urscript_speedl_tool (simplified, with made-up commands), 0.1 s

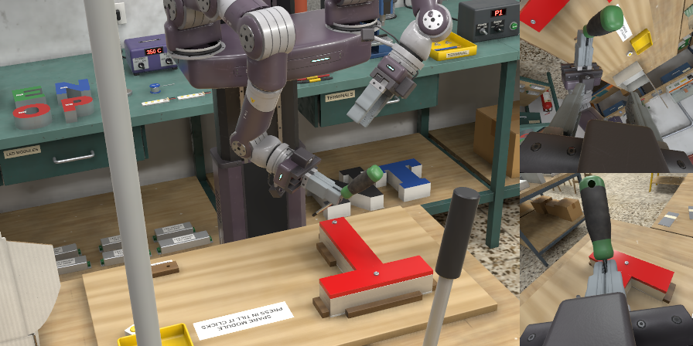R 112 795 1419, 77 35 -53, -55 -3 -83, 5. L 160 630 1431, -64 74 -20, -32 -49 -81, 57. Base. Camera 1854, -2 46 89, 100 5 0

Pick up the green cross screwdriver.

right: speedl(in_tool([-0.016, 0.144, -0.147, 0.23, 0.64, -1.05]), a=5)
right: rq_move(255)
left: speedl(in_tool([-0.002, 0.004, 0.070, 0.00, 0.00, 0.00]), a=5)
left: rq_move(100)
set_base([0.000, 0.000, 0.00])
